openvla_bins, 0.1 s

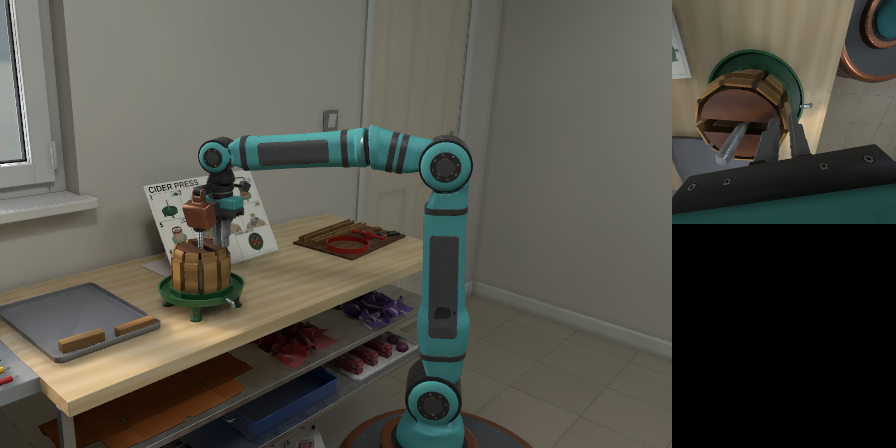R -294 45 1512, -3 96 27, 91 14 -39, 14. Base. Camera 671, 4 -96 -28

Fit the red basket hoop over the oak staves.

133 121 136 128 126 127 47 128 128 128
